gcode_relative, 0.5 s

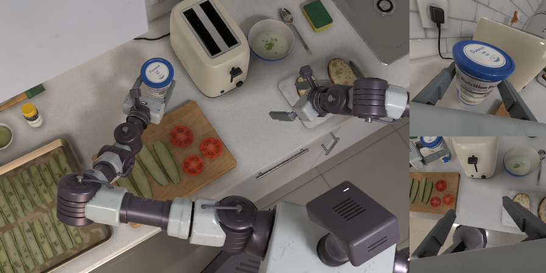R 459 148 232, 25 51 -82, 90 -43 0, 104. L 486 522 108, 97 -8 -23, -8 -100 0, 82. Camera -195 251 1551, 35 6 -93, 25 -97 3

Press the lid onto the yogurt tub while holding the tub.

T1 G91 G1 X0.0 Y-0.1 Z0.0
T2 G91 G1 X24.0 Y42.5 Z-37.5 A0.1 B-0.1 C2.4 S76.0
